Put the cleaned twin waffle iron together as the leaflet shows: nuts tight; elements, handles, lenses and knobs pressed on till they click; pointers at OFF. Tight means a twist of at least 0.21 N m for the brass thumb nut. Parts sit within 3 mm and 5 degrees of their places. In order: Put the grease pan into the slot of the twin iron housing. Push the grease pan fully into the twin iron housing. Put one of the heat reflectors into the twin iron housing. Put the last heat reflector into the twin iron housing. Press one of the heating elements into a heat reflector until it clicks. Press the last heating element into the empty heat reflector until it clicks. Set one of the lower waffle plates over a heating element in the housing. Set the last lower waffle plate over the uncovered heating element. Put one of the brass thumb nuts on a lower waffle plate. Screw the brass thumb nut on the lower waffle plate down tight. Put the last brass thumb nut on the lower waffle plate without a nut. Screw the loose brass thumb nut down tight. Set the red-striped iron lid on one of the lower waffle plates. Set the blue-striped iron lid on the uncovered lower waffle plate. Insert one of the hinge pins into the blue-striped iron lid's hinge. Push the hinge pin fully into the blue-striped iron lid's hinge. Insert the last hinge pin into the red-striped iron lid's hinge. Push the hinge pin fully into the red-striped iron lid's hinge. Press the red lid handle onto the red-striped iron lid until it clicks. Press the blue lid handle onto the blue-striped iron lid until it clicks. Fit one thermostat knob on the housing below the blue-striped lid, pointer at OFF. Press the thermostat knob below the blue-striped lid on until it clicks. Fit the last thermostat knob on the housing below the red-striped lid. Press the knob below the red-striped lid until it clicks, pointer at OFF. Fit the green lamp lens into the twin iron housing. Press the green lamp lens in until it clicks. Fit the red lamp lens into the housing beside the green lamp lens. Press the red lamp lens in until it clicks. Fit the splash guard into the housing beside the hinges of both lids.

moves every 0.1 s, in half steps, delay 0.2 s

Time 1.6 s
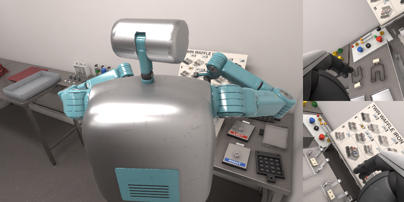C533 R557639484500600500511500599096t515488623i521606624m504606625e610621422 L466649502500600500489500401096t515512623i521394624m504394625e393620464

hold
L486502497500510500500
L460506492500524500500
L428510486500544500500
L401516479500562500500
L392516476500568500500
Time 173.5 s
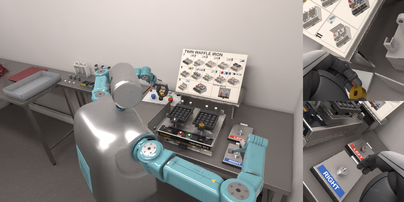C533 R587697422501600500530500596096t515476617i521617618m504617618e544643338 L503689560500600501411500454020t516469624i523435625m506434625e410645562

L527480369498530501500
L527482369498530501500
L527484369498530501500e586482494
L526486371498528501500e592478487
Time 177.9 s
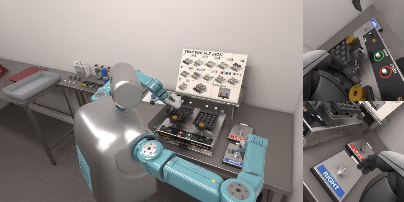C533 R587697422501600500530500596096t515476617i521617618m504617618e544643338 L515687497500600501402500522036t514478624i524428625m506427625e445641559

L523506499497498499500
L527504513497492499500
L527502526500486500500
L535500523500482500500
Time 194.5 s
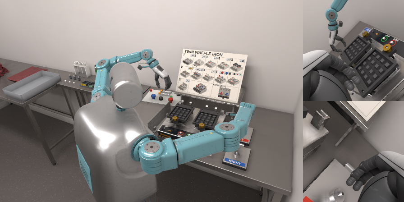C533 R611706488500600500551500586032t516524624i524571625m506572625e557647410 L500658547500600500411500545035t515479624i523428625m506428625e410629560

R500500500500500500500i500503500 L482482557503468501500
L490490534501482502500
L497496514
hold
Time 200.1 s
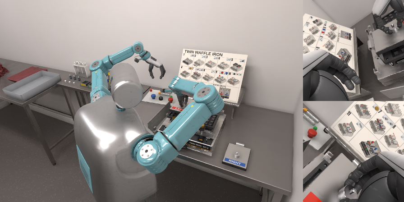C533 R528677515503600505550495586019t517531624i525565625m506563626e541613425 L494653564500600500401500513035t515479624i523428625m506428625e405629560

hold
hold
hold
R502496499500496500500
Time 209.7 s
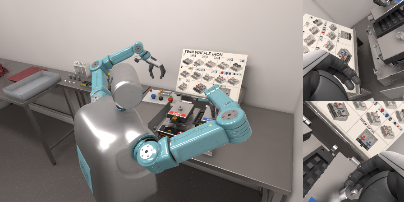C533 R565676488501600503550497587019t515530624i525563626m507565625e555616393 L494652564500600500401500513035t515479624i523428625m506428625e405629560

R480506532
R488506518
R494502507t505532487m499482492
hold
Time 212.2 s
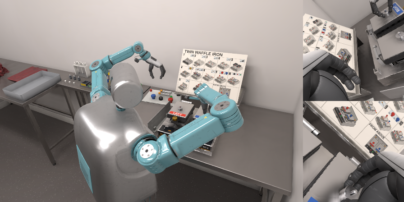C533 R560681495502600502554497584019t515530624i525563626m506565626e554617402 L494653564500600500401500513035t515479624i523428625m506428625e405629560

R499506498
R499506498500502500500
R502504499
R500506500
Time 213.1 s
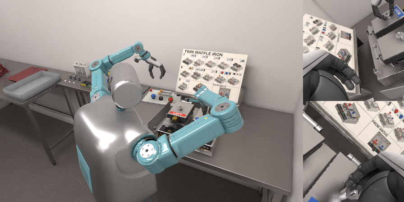C533 R560684495502600502554497584019t515530624i524564626m504564625e554619403 L494652564500600500401500513035t515479624i523428625m506428625e405629560

R502500499500500500500t499500500i500499500m500499500 L501532536501478497500
Rt500499500i500501500m500501500 L501552558501464497500m500504500
R500496500t500499500i499502500m499502500 L502568575500454496500t501489498i499505499m500505499
R500482500t500499500i499502500 L502578585500446496500t500499500i500501500m500501500
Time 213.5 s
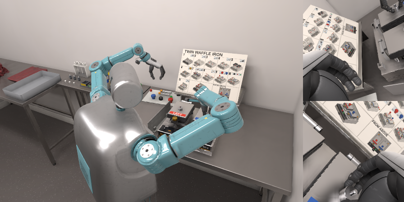C533 R560684495502600502554497584022t515528625i524565626m505565625e554619403 L495659571501600500400501497027t515474624i524433625m506432625e403632560

R499462498t500498500i499502500m500502500e493478492 L503580589502444495500t500492498i499505499m500504499
R500450489t500493500i500506500m501506500e491472484 L503580589502444495500t499504501i500498501m500499501
R499446477500498500500t500494500e494474470 L503582589503444497500
R499442442498492501500t501496500i500503500m502503500e499476434 L503582589505442496500
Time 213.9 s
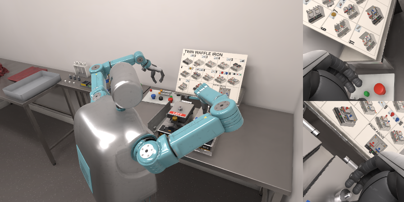C533 R560677494502600502554497584027t515526625i523568626m504568625e553615401 L495676590504600501409504458018t516468623i523436625m506435624e402637560

R496440409498488501500e499478401 L503580589505442496500i500499500
R495446386499488503500 L503580589505442496500
R495454375499486503500 L504580587506444498500e564510509
R497462372498484501500 L505572578506450498500e567508506
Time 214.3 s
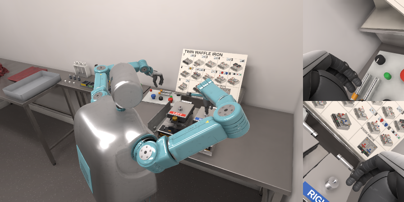C533 R559665477501600502548498588035t515522625i524571626m506571625e553611382 L496693610505600505435507424025t515473624i524433626m506433625e410639562

R494464371498484501500 L504556563506460498500e562512503
R493468369496486501500 L502538542504472499500e544518502
R494472371496486501500 L503520525504484499500e526512500
R496476381498486501500 L503508512
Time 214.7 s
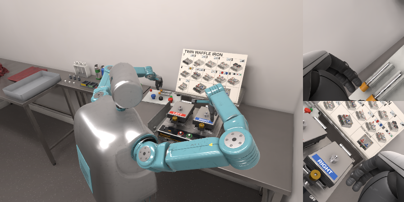C533 R558657450501600502538498592034t515522625i523571626m506571625e548617354 L496706623504600509460509409025t515473624i524433626m506433625e422642563

R496482398498488501500
R496488431496490501500
R497494460
R500498483
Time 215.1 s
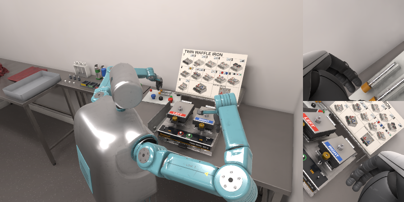C533 R557653428501600501530499595034t515522625i523571626m506571625e541628337 L497707625504599510463511408025t515473624i524433626m506433625e424643563

hold
hold
hold
L500516500498502501500
L500532500498506501500
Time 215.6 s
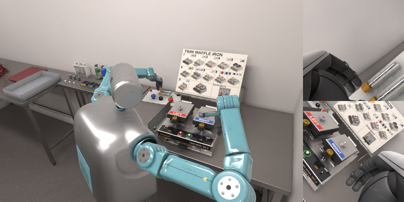C533 R557652426500600500529500596034t515522625i523571626m506571625e540629336 L497707625504599510463511408025t515473624i524433626m506433625e424643563

L500540500
L502538499
L503532501
L500526500t500497500i500503500m500503500
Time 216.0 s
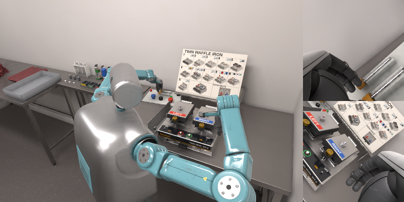C533 R557652426500600500529500596034t515522625i523571626m506571625e540629336 L497714625504600509460510409025t515473624i524433626m506433625e425646563

L500516500t500495500i500505500m500505500
L500508500t500495500i500505500m500505500
Lt500495500i500506500m500506500
Lt500496500i500506500m500506500
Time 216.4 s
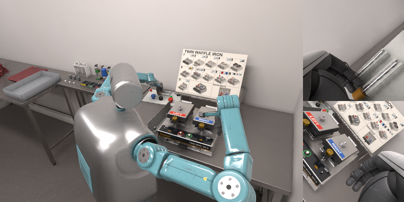C533 R557652426500600500529500596034t515522625i523571626m506571625e540629336 L497719625504600509460510409018t515470624i524436626m506437626e426648563

Lt500499499i500501499m500501499
Lt501493498i499503499m500503498
L500498500t501486496i499505498m499505497
L500482500t502483495i499507498m499507497
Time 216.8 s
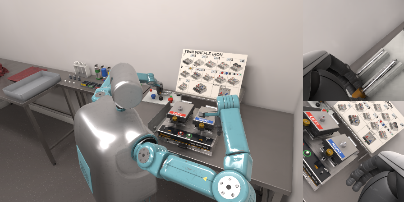C533 R557652426500600500529500596034t515522625i523571626m506571625e540629336 L497719625504600509460510409015t515469625i524439626m507439626e426648563

L501460497500504500500
L506434489498514501500i499509497m500508497
L513416473496526501500e475464501
L523408454493548505500e471462498
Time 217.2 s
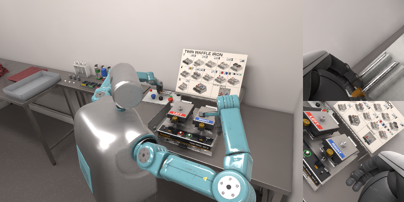C533 R557652426500600500529500596034t515522625i523571626m506571625e540629336 L497713624504600509458510410013t515467624i524439626m506439625e424645563

L532412435492568507500t501484495i498508497e480470499
L540426426490576508500e495480498
L541438424491580510500e514484499
L542448421494580511500
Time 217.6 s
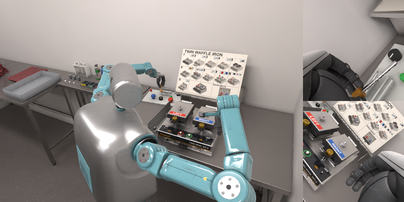C533 R557652426500600500529500596034t515522625i523571626m506571625e540629336 L503694613502600503426504432012t515467624i524440625m507440625e420638563

L544456420496580510500
L542464421496580512500
L542470421497580514500
L541474419501580513500
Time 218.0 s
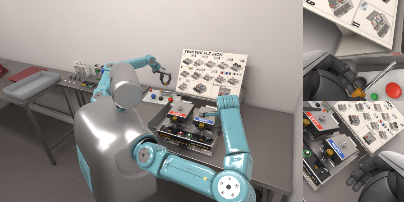C533 R557652426500600500529500596034t515522625i523571626m506571625e540629336 L511683596495600500401495485012t515467624i523440625m507440625e428636562

L541476419503580512500e578482480
L539482420505580513500
L540486422506578510500
L537498425506574509500
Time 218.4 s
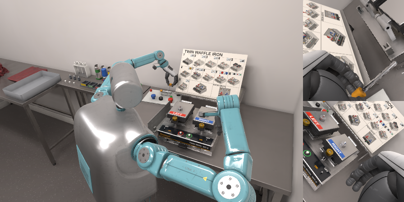C533 R557652426500600500529500596034t515522625i523571626m506571625e540629336 L519678579487599507411485543012t515467624i523440625m507440625e444633558

L531506436507564508500
L520514458506542504500
L510516477503522503500
L503510492
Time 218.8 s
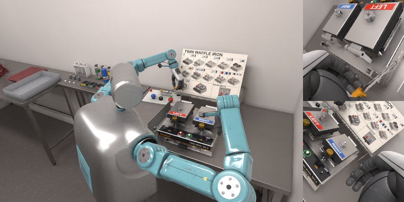C533 R557652426500600500529500596034t515522625i523571626m506571625e540629336 L527678564487597519444477580012t515467624i523440625m507440625e457634552

L501504497500502500500
hold
hold
B501500499
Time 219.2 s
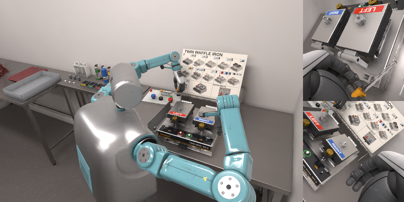C533 R557652426500600500529500596034t515522625i523571626m506571625e540629336 L528679563488597521450476583012t515467624i523440625m507440625e458634552

B505498491
L501500502 B514493475
B523488459
B531485446
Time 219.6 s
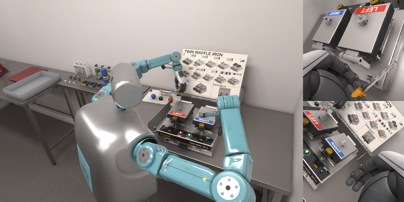C533 R559652423501600500533500595034t515522625i523571626m506571625e540629333 L534679560489597521452477585012t515467624i523440625m507440625e466634551

B535483438
B536482436
B534483440
B529486448
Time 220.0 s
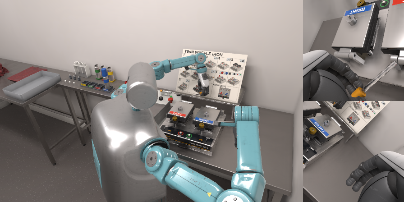C533 R574652402500600500549500587034t515522625i523571626m506571625e537629317 L574680541493597522468476592012t515467624i523440625m507440625e505634545

B521489461
R496498501 B512494477
hold
hold
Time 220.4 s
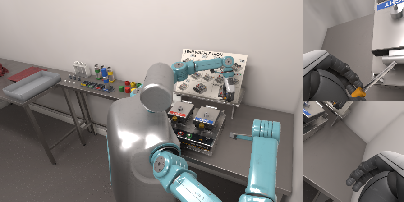C533 R581653385500600500560500580034t515522625i523571626m506571625e534629307 L599680524495597524480476595012t515467624i523440625m507440625e530634537

hold
hold
hold
hold
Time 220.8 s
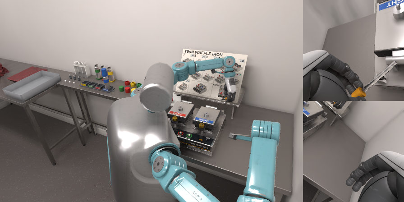C533 R580652386500600500560500580034t515522625i523571626m506571625e534629307 L598679524496597523480476595012t515467624i523440625m507440625e530634537

hold
L501500487502512499500
L503500469504528500500
L505502448507546502500
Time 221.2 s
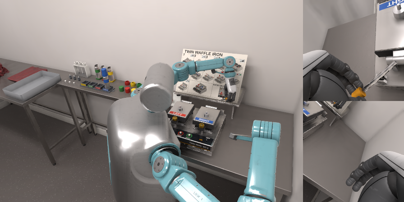C533 R580652386500600500560500580034t515522625i523571626m506571625e534629307 L599679524497597524483476596012t515467624i523440625m507440625e530634537

L505506438509558501500
L505512431511562500500
L506518433510562498500
L506528444507552497500
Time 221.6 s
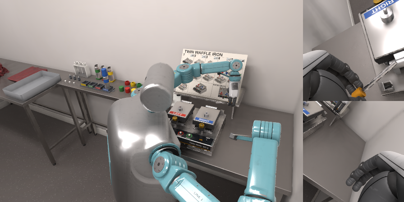C533 R580652386500600500560500580034t515522625i523571626m506571625e534629307 L600681511507595529521470593012t515467624i523440625m507440625e537635527

L503536460504538499500e514508475
L501532480502520499500
L500522496
hold
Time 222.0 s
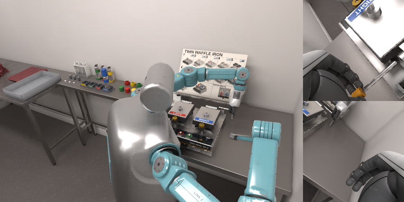C533 R580652386500600500560500580034t515522625i523571626m506571625e534629307 L601687502517594530547466581012t515467624i523440625m507440625e540636522

L500504500
hold
hold
hold
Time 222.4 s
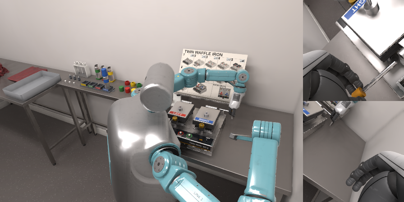C533 R580652386500600500560500580034t515522625i523571626m506571625e534629307 L601689502517594530547466582012t515467624i523440625m507440625e540637522

L495498504
L491498506499500498500
L490498506
L490500506
L491500504
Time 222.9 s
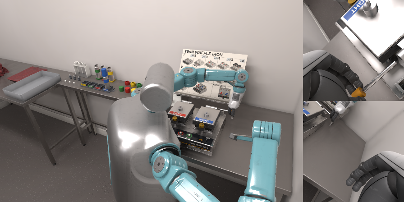C533 R580652386500600500560500580034t515522625i523571626m506571625e534629307 L600689503518594529546466582012t515467624i523440625m507440625e538637525

L491500504
L490498506
L490500506
L490500506
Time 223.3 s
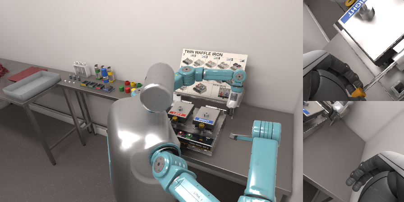C533 R580652386500600500560500580034t515522625i523571626m506571625e534629307 L598689504518594529546466582012t515467624i523440625m507440625e537637528

L491500506
hold
L498500501
hold
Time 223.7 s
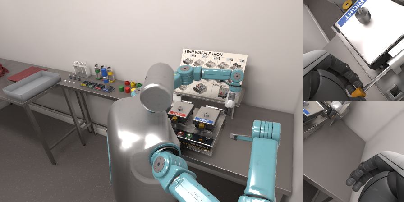C533 R580652386500600500560500580034t515522625i523571626m506571625e534629307 L596689505518594529546466582012t515467624i523440625m507440625e535637530

hold
hold
hold
Lt503484495i499507498
L496500501
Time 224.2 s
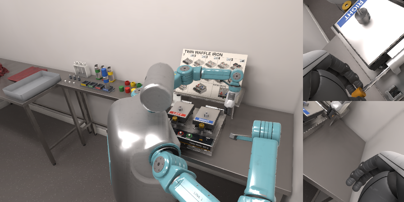C533 R580652386500600500560500580034t515522625i523571626m506571625e534629307 L596689505518594529546466582012t515467624i523440625m507440625e535637530

L491500506499500498500
L490500506
L489500504
L491500506
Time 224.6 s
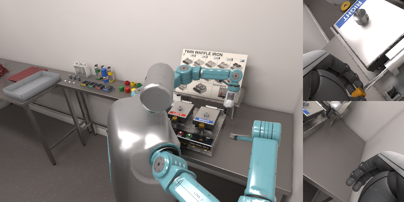C533 R580652386500600500560500580034t515522625i523571626m506571625e534629307 L594689506519594529546465582013t516467624i524439625m507440625e534637532

L491500506
L490500506
L490500506
L491500504
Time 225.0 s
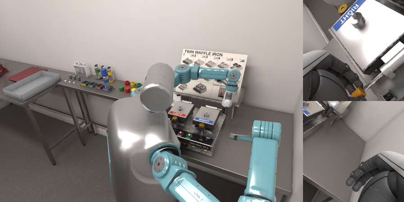C533 R580652386500600500560500580034t515522625i523571626m506571625e534629307 L592689507519594529546465582013t516467624i524439625m507440625e532637535

L491500504
L490500506497500499500
L490500506
L490500506
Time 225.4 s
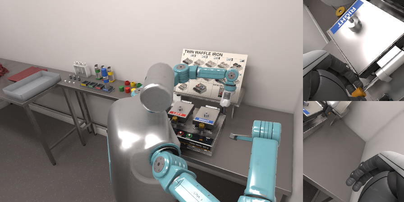C533 R580652386500600500560500580034t515522625i523571626m506571625e534629307 L590689508519594528546466582013t516467624i524440625m507440625e530637537

L491500506
L491500506
L500500500
Lt501484495
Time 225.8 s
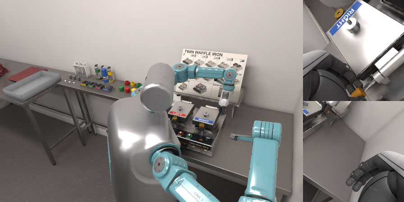C533 R581653386500600500560500580034t515522625i523571626m506571625e534629307 L589689509520594528546466582013t515467624i523440625m507440625e529637539

hold
hold
hold
hold
Lt501489497i500505499m499506498
